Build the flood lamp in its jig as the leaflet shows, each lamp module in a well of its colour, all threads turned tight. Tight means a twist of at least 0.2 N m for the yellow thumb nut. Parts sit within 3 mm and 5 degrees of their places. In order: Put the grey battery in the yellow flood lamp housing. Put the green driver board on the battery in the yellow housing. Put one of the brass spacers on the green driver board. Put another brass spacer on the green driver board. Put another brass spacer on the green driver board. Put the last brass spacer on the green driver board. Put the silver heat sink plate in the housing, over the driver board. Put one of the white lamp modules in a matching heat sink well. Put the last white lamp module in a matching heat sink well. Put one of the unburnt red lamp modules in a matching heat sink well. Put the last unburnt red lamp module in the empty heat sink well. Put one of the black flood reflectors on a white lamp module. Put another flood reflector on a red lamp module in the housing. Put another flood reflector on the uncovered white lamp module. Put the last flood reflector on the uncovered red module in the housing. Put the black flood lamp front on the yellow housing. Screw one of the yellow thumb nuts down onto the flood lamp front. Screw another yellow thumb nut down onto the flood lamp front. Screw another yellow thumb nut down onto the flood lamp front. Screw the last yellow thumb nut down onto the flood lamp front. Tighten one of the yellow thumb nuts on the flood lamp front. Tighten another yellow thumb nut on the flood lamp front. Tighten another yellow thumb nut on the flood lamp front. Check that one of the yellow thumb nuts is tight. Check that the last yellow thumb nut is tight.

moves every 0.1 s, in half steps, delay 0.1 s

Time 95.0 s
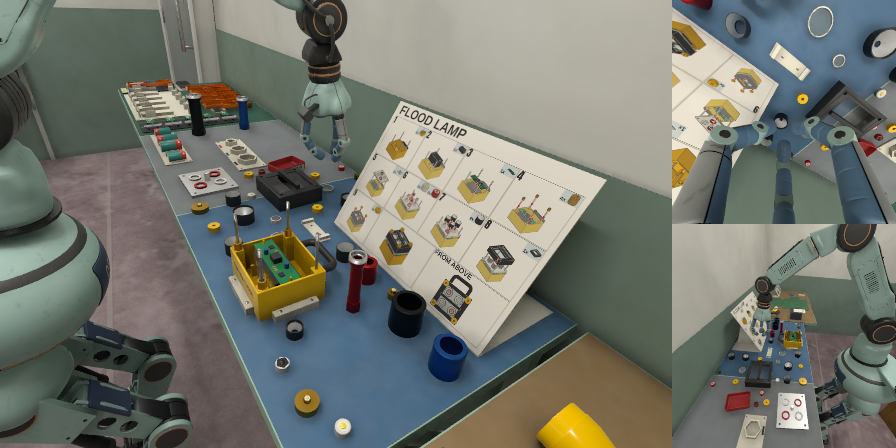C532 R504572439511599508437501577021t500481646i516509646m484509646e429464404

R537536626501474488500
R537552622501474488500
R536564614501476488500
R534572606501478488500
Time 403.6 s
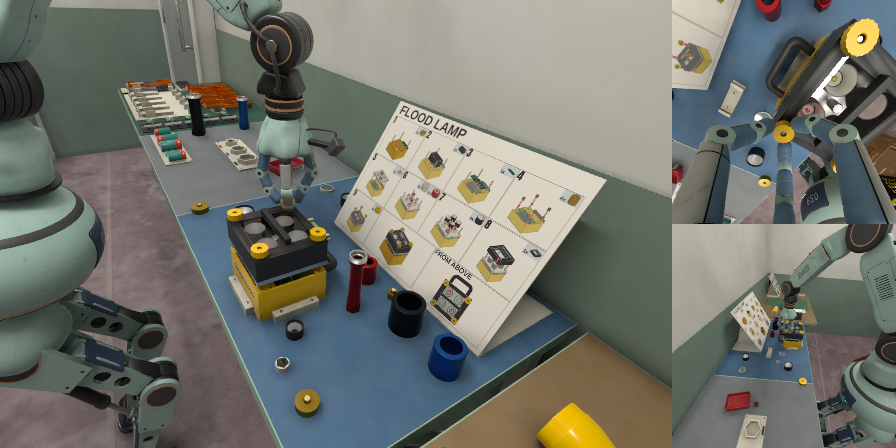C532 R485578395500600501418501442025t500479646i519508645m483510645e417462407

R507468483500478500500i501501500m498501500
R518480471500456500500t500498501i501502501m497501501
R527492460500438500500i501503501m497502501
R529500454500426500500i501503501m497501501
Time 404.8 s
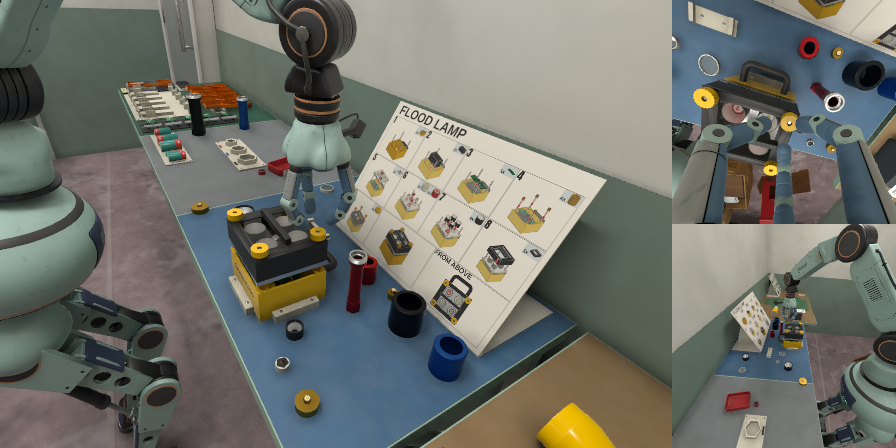C532 R498572372500600501539501408033t500475647i521512646m479512647e425469396

hold
hold
hold
R502514502
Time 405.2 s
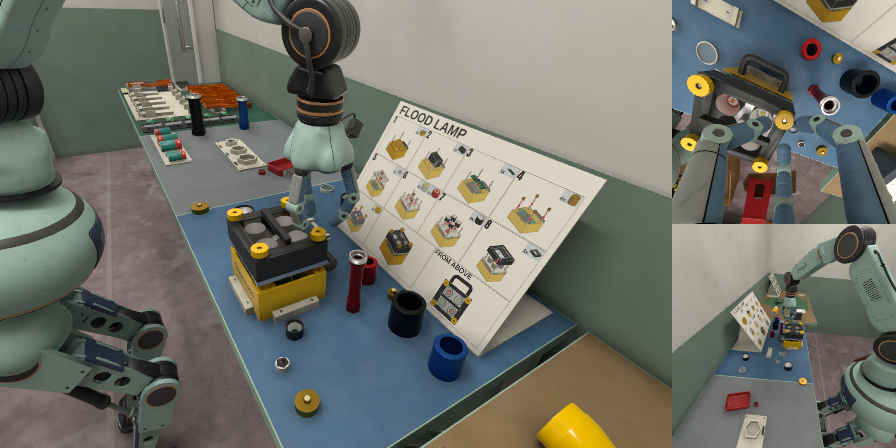C532 R499572371500600501544501410033t500475647i521512646m479512647e425470396

R502526506498500498500
R502530504
R500526502
R500516500
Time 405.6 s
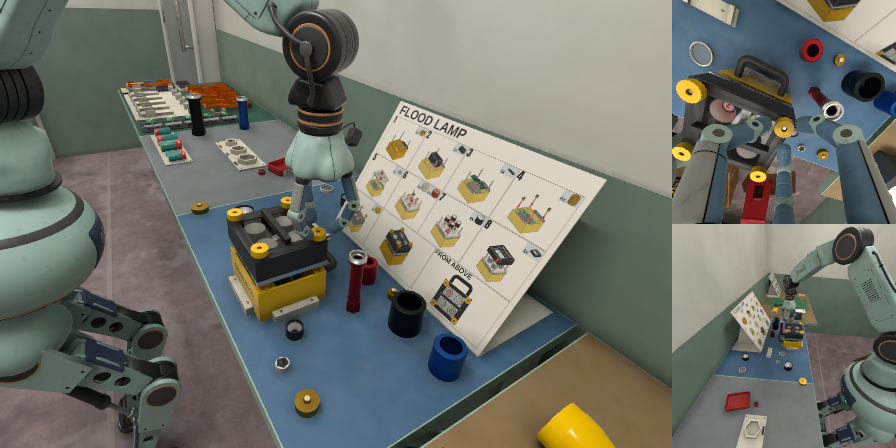C532 R499576371501600500544499410033t500475647i521512646m479512647e427471396

R500506500
hold
hold
Rt500506500i496498500m505497500
Rt500505499i497499499m503498498
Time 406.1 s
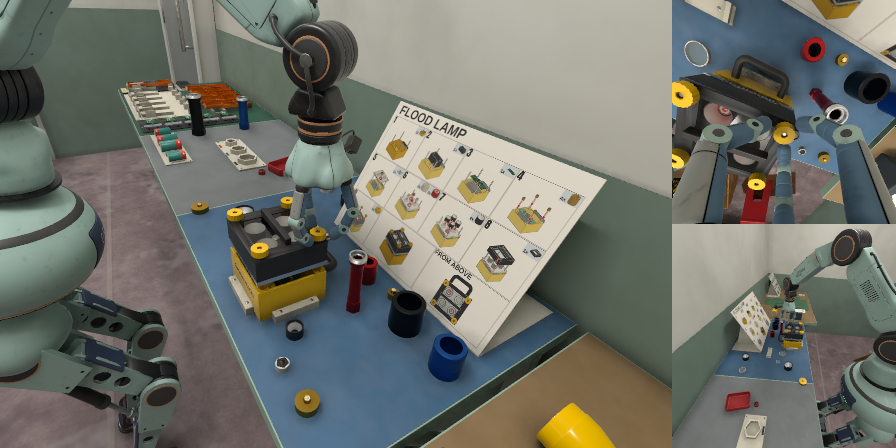C532 R499579372501600500544499410033t500475647i521512646m479512647e428472396

Rt500511496i487492494m514492493
Rt500505500i497498500m504498500
Rt500500501i497498502m497502502
Rt500507497i491495496m509495496
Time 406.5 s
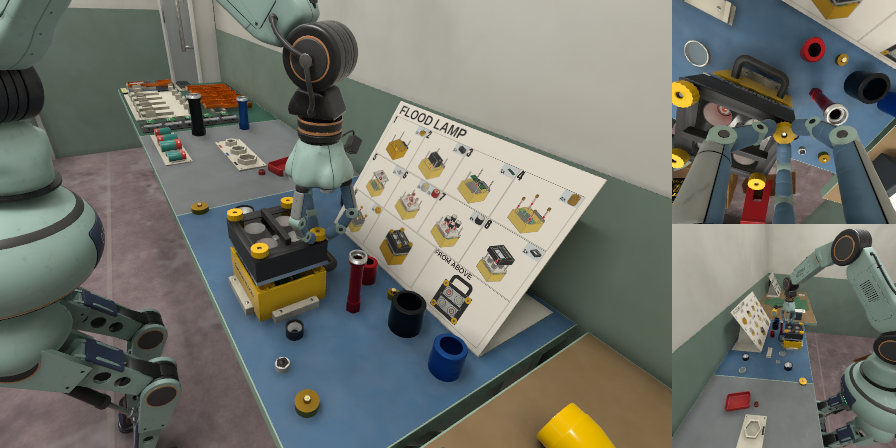C532 R499579371501600500544499410021t500482645i516509645m484509645e428472396

Rt500517490i478488485m522487485
Rt500518489i477487483m523486484
Rt500515492i480489487m520488488
Rm519489488
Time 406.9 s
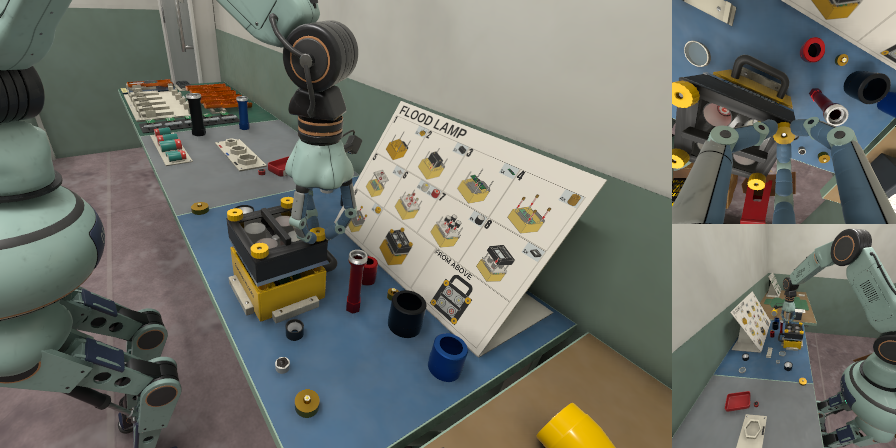C532 R499579372501600500544499410018t500483645i515508645m485509645e428472396

hold
Rt500515492
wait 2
R500498500500504500500
R498500500500510500500
R498500500500530500500
R498500500500546500500
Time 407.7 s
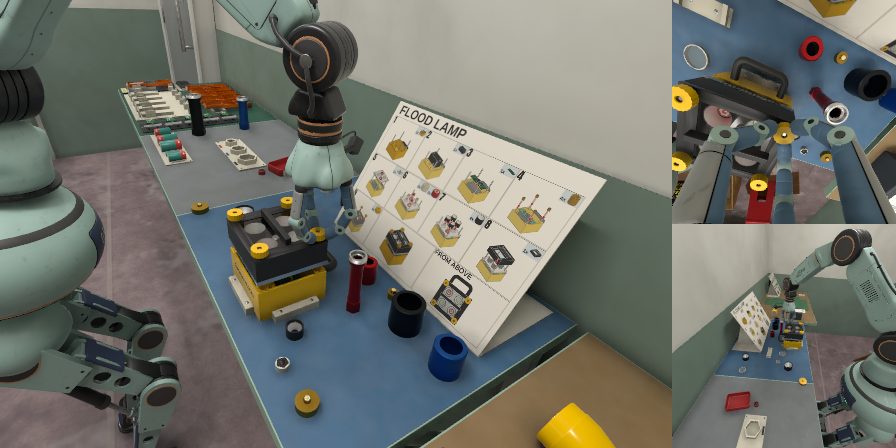C532 R499579372501600500539499408019t500483645i515508645m485509645e428472396

R498500500500534500500i479490487m517488489
Rt500516491i477489485m518486488
Rt500519489i474488482m520484486
Rt500521488i471487479m523482483
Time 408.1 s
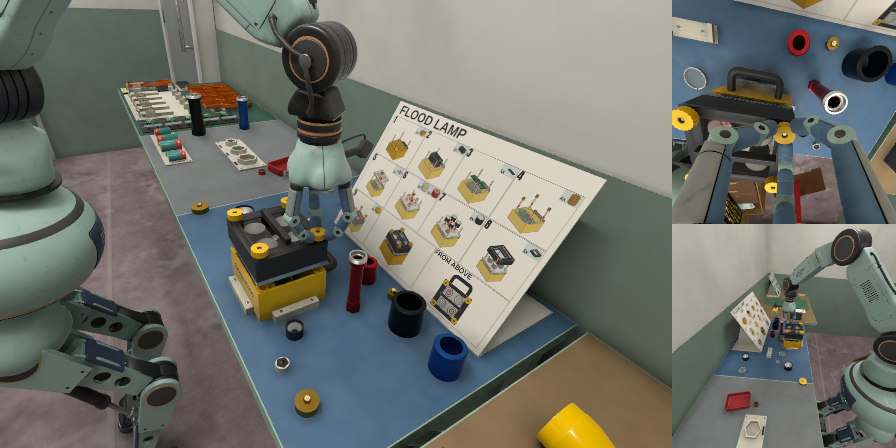C532 R499579372501600500520499402018t500484645i516507645m486510644e427472396

Rt500522487i470486478m524482482
Ri469486477m524481482
R500500500500506500500
R500500500500524500500
R500500500500544500500
R500500500500554500500
